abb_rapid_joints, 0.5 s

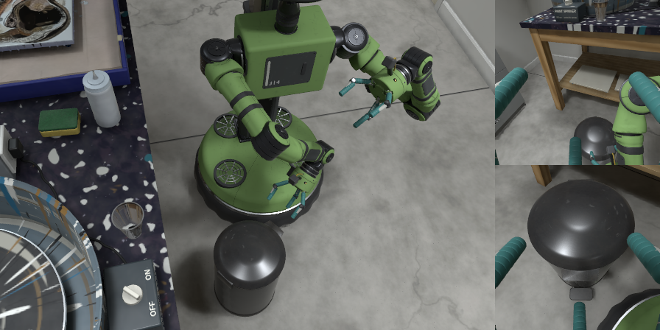R joints 82 -14 -132 89 -112 102 138, 411 -60 486, 46 -66 -60, -54 -74 40, 102. L joints 57 41 -9 132 -90 71 33, 415 68 962, 43 -88 -18, -81 -47 36, 102. Torso joints 408. Camera 1041 -416 1825, -51 18 -84, 24 97 6
T_ROB_R: MoveAbsJ [81.6,-14.4,-132.4,89.0,-112.2,102.2,138.3], vmax, fine, tool0;
T_ROB_R: g_MoveTo 101.9;
T_ROB_L: MoveAbsJ [56.6,40.5,-9.3,132.2,-89.8,70.7,33.3], vmax, fine, tool0;
T_ROB_L: g_MoveTo 102.0;
Set_torso [408.1];

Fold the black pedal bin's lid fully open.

T_ROB_R: MoveAbsJ [81.8,-14.5,-132.5,89.2,-112.0,102.1,138.4], vmax, fine, tool0;
T_ROB_L: MoveAbsJ [56.8,40.4,-9.3,132.1,-89.7,70.9,33.3], vmax, fine, tool0;
Set_torso [354.5];
